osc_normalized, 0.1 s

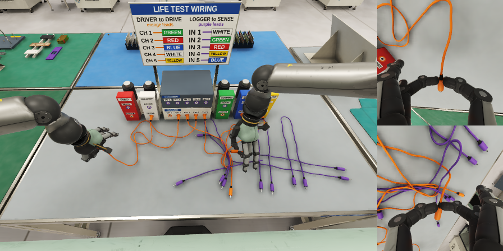R 439 -208 94, -31 12 -94, -90 -34 25, 4, tips 0 -13 128, 23 78 145, 0 8 131, -23 78 145. L 477 345 94, 29 8 -95, -85 47 -22, 6, tips 0 14 129, 23 -78 145, 0 -9 130, -23 -77 145. Base. Head -2 53. Camera 129 -2 697, 60 -2 -80, -3 -100 0

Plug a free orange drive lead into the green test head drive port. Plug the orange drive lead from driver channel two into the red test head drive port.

[0.062, 0.010, -0.015, -0.003, 0.022, -0.201, 1.00, 0.000, 0.000, 0.000, 0.000, 0.000, 0.000, 0.000, 0.000, 0.000, 0.000, 0.000, 0.000, 0.046, -0.056, -0.024, -0.012, -0.021, -0.142, 1.00, 0.000, 0.000, 0.000, 0.000, 0.000, 0.000, 0.000, 0.000, 0.000, 0.000, 0.000, 0.000, 0.000, 0.000, 0.000, 0.000, 0.000]
